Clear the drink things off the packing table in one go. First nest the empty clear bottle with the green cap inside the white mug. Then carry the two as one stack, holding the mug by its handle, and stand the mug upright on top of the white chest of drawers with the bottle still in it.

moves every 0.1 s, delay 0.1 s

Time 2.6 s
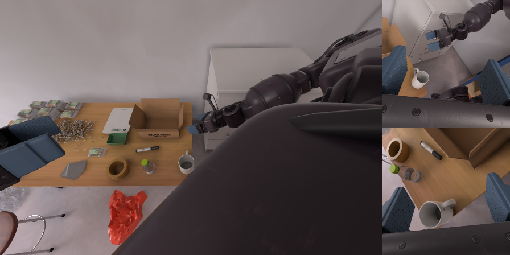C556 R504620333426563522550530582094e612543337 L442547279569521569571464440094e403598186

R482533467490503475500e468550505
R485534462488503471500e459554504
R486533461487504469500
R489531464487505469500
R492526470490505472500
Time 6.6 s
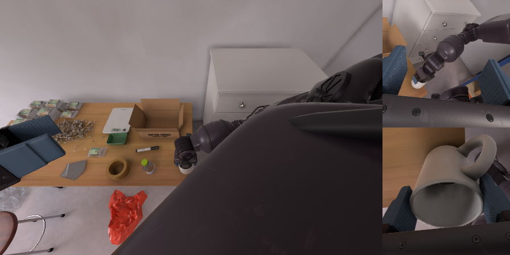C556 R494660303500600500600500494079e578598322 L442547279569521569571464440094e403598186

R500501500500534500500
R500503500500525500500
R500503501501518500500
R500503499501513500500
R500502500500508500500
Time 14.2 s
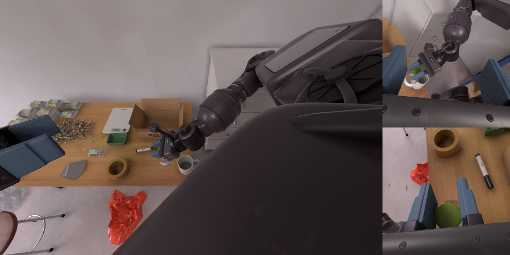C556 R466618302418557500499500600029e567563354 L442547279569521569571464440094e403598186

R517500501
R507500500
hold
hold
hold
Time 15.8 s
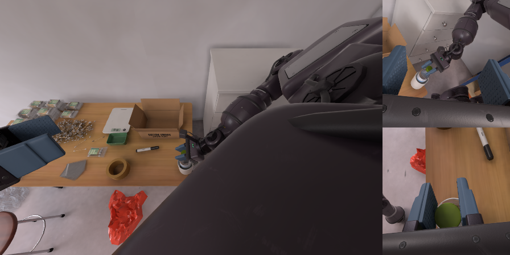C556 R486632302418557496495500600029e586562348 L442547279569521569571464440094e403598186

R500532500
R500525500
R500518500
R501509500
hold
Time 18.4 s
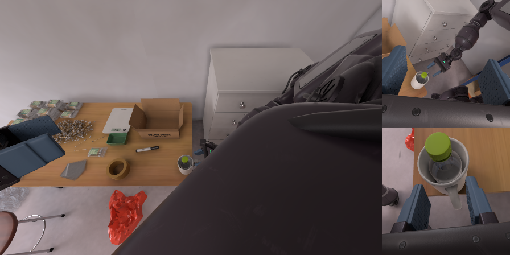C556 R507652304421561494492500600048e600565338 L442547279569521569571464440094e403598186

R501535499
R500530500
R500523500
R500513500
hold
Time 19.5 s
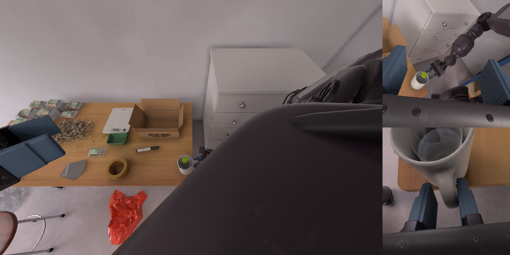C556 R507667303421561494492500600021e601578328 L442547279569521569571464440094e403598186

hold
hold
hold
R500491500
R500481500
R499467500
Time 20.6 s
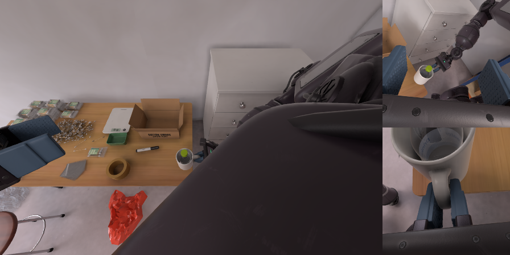C556 R507648305421561495493500600014e601562339 L442547279569521569571464440094e403598186

R492452538500517501500
R493455541500519501500
R495457543500520502500
R497459542500520501500
R499462541500520501500
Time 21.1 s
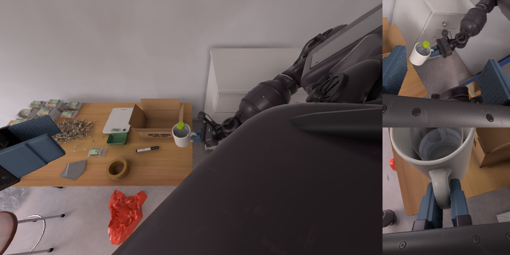C556 R504625324423561517521500598014e601542346 L442547279569521569571464440094e403598186

R500464540500520501500
R502466540501521501500
R504467539501521501500
R506468539501521501500
R508468539500520501500
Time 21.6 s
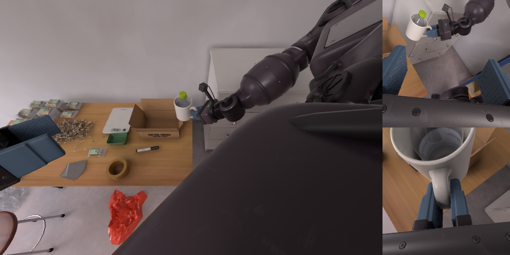C556 R505607344434561543554500584014e600526349 L442547279569521569571464440094e403598186

R510469538501520501500
R512470538501520501500
R515472537501521500500
R517472538501521500500
R521473537501521500500
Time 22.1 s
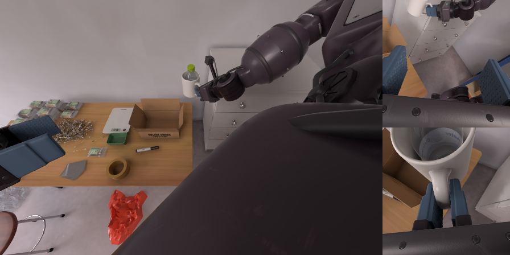C556 R510592363453561564580500559014e598510348 L442547279569521569571464440094e403598186

R525473537501521501500
R530475535501520501500
R535477534501520500500
R541480532501521500500e503470485
R546483530501521500500e502472485
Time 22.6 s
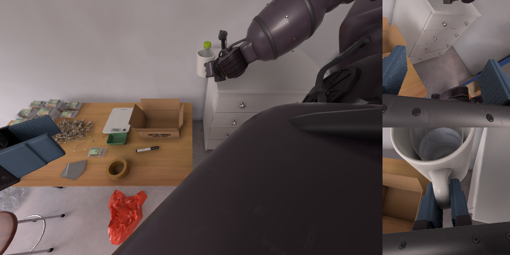C556 R524580381479561576596500527014e598493343 L442547279569521569571464440094e403598186

R552489526501520501500e502473484
R557494522501519500500e499473485
R559503515500516500500
R556510511501513499500
R549517505
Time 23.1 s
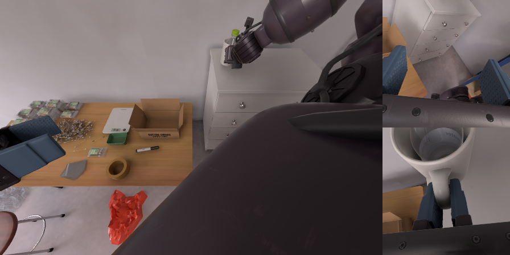C556 R550576394505561579600501494014e598480335 L442547279569521569571464440094e403598186

R538521501501503500500
R524521499
R512518499
R505511500
hold
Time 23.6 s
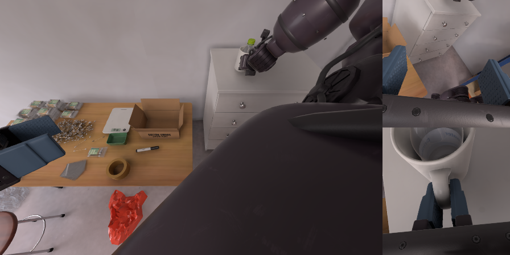C556 R567586395510561579599500487014e598481336 L442547279569521569571464440094e403598186

hold
R499499499
hold
R500501499
R500502500
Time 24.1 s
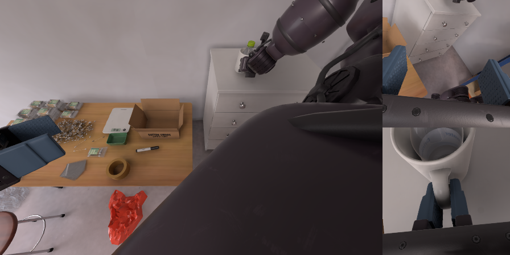C556 R567587395510561579599500487014e598482337 L442547279569521569571464440094e403598186

R500504500
R500504500
R500504500
R500504500
R500505500
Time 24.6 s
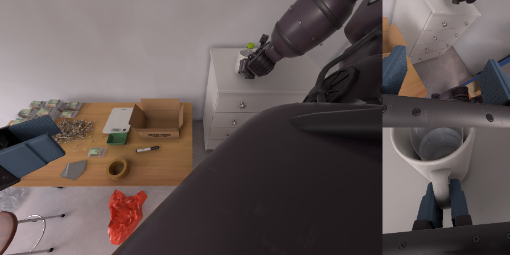C556 R568589395510561579599500487014e599484338 L442547279569521569571464440094e403598186

R500505499
R500499500
R500499500
hold
R500499499501500500500
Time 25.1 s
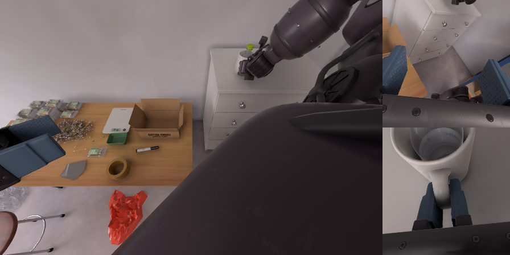C556 R568590395510561579599500487014e599485338 L442547279569521569571464440094e403598186

hold
hold
R500500500500500500536
hold
hold
hold
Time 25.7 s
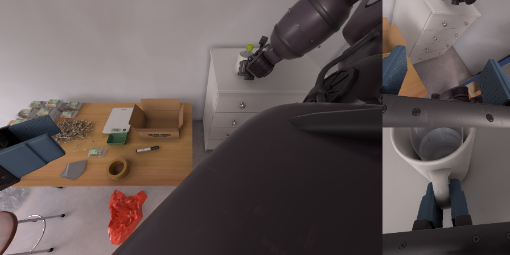C556 R568590395510561579599500487014e599485338 L442547279569521569571464440094e403598186

hold
hold
hold
R498499490
R496499477
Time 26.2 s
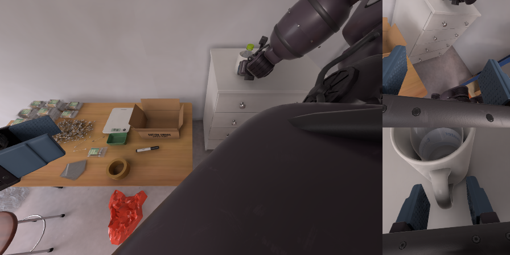C556 R568590395510560579599500487050e599485339 L442547279569521569571464440094e403598186

R495497464
R495496459
R496495462
R497495469
R498496480
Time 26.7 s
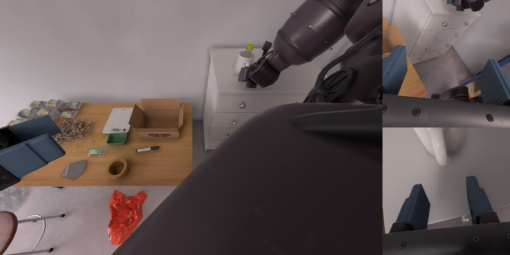C556 R565588379510560579599500487050e598482337 L442547279569521569571464440094e403598186

hold
hold
hold
hold
hold
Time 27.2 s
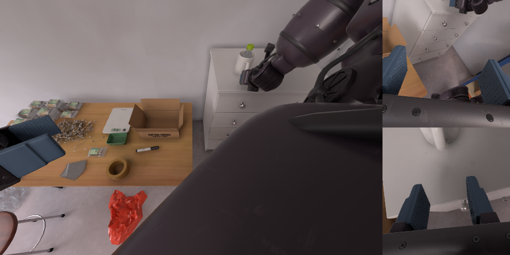C556 R565587374510560579599500487050e598481336 L442547279569521569571464440094e403598186

hold
hold
hold
hold
hold
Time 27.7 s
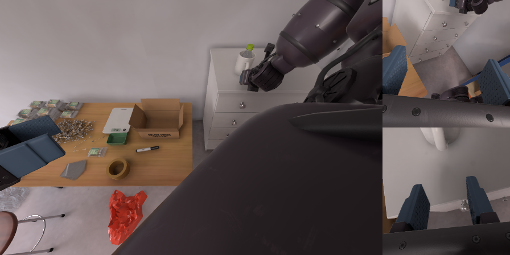C556 R565587374510560579599500487050e598481336 L442547279569521569571464440094e403598186

hold
hold
hold
hold
hold
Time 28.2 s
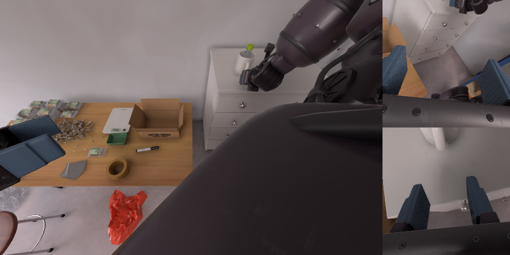C556 R565587374510560579599500487050e598481336 L442547279569521569571464440094e403598186

done
